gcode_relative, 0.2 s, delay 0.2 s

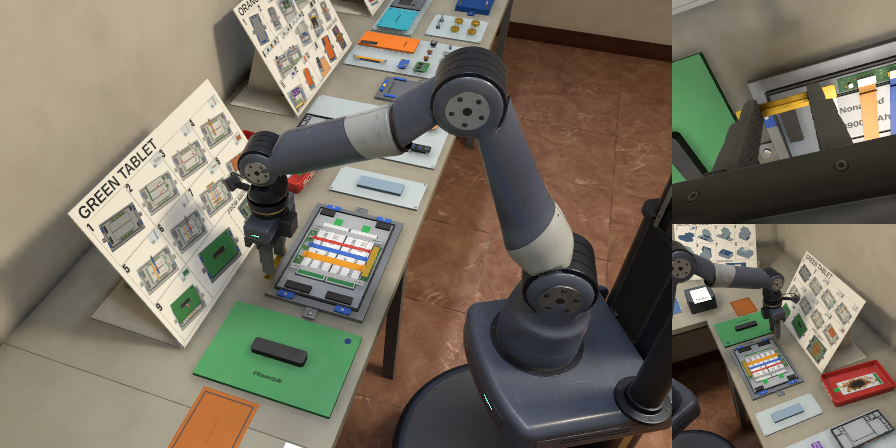R 509 -183 847, 0 1 -100, -51 -86 -1, 39. Camera 541 625 1673, -13 -72 -68, -98 18 0

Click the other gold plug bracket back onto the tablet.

G91 G1 X-22.6 Y-26.0 Z-6.2 A-0.1 B0.0 C-0.2 S1.0
